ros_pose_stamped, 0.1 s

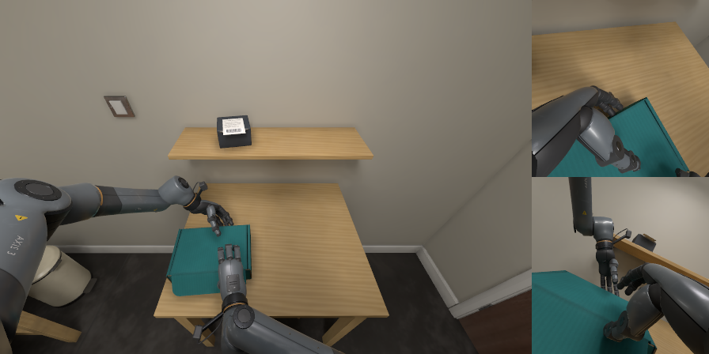R 419 133 892, 63 28 -72, 75 2 66, 65, tips 18 9 124, 28 90 125, 6 90 125, -16 90 121. L 556 156 888, -60 -53 -60, -78 19 60, 82, tips 17 3 123, 28 -96 125, 6 -95 125, -17 -95 121. Base. Head 0 42. Camera 134 0 1521, 74 0 -67, 0 -100 0
right_pose: {position: {x: 0.4187, y: 0.1327, z: 0.8918}, orientation: {x: 0.613, y: 0.697, z: 0.337, w: 0.157}}
right_gripper: {position: 0.0645}
right_thumb: {thumb_x: 0.0177, thumb_y: 0.0093, thumb_z: 0.1241}
right_index: {index_x: 0.0275, index_y: 0.0903, index_z: 0.1249}
right_middle: {middle_x: 0.0056, middle_y: 0.0905, middle_z: 0.1245}
right_ring: {ring_x: -0.0165, ring_y: 0.0904, ring_z: 0.1210}
left_pose: {position: {x: 0.5564, y: 0.1562, z: 0.8883}, orientation: {x: 0.636, y: -0.630, z: -0.029, w: 0.445}}
left_gripper: {position: 0.0822}
left_thumb: {thumb_x: 0.0167, thumb_y: 0.0030, thumb_z: 0.1232}
left_index: {index_x: 0.0281, index_y: -0.0962, index_z: 0.1246}
left_middle: {middle_x: 0.0056, middle_y: -0.0953, middle_z: 0.1247}
left_ring: {ring_x: -0.0169, ring_y: -0.0954, ring_z: 0.1209}
base: {forward: 0.0000, left: 0.0000, turn_left: 0.000}
head: {pan: 0.000, tilt: 0.734}

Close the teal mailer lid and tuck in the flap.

right_pose: {position: {x: 0.4164, y: 0.1304, z: 0.8842}, orientation: {x: 0.632, y: 0.690, z: 0.320, w: 0.148}}
right_gripper: {position: 0.0731}
right_thumb: {thumb_x: 0.0167, thumb_y: 0.0023, thumb_z: 0.1241}
right_index: {index_x: 0.0275, index_y: 0.0903, index_z: 0.1239}
right_middle: {middle_x: 0.0056, middle_y: 0.0905, middle_z: 0.1255}
right_ring: {ring_x: -0.0165, ring_y: 0.0914, ring_z: 0.1210}
left_pose: {position: {x: 0.5488, y: 0.1545, z: 0.8858}, orientation: {x: 0.633, y: -0.626, z: -0.038, w: 0.455}}
left_gripper: {position: 0.0795}
left_thumb: {thumb_x: 0.0169, thumb_y: 0.0029, thumb_z: 0.1233}
left_index: {index_x: 0.0278, index_y: -0.0965, index_z: 0.1247}
left_middle: {middle_x: 0.0056, middle_y: -0.0901, middle_z: 0.1251}
left_ring: {ring_x: -0.0162, ring_y: -0.0851, ring_z: 0.1218}
base: {forward: -0.0001, left: 0.0000, turn_left: 0.000}
head: {pan: -0.002, tilt: 0.733}
